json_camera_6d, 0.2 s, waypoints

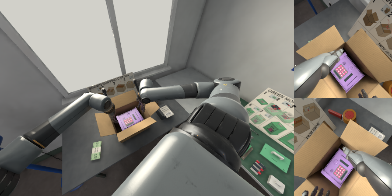R -106 69 677, -74 62 25, 46 20 86, 23, tips 58 103 74, 32 131 107, 6 153 101, -22 144 97. L -164 84 662, 62 4 78, 61 -64 -46, 28, tips 58 -103 74, 33 -142 97, 6 -153 101, -21 -133 108. Base. Head -45 48. Camera 801, 0 -67 -74
{"right": {"position": [-0.106, 0.069, 0.677], "rotation": [-0.484, -0.758, 0.437, 0.463, 0.202, 0.863], "gripper": 0.023, "thumb": [0.058, 0.103, 0.074], "index": [0.032, 0.131, 0.107], "middle": [0.006, 0.153, 0.101], "ring": [-0.022, 0.144, 0.097]}, "left": {"position": [-0.164, 0.084, 0.662], "rotation": [-0.483, -0.766, 0.424, 0.615, -0.641, -0.459], "gripper": 0.028, "thumb": [0.058, -0.103, 0.074], "index": [0.033, -0.142, 0.097], "middle": [0.006, -0.153, 0.101], "ring": [-0.021, -0.133, 0.108]}, "base": [0.000, 0.000, 0.000], "head": [-0.783, 0.837]}

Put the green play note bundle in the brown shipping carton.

{"right": {"position": [-0.106, 0.001, 0.604], "rotation": [-0.489, -0.755, 0.437, 0.459, 0.203, 0.865], "gripper": 0.028, "thumb": [0.058, 0.103, 0.074], "index": [0.033, 0.143, 0.097], "middle": [0.006, 0.152, 0.102], "ring": [-0.022, 0.144, 0.098]}, "left": {"position": [-0.165, 0.017, 0.587], "rotation": [-0.482, -0.765, 0.427, 0.612, -0.642, -0.462], "gripper": 0.028, "thumb": [0.058, -0.103, 0.074], "index": [0.034, -0.143, 0.097], "middle": [0.006, -0.153, 0.101], "ring": [-0.022, -0.144, 0.097]}, "base": [0.000, 0.000, 0.000], "head": [-0.783, 0.837]}
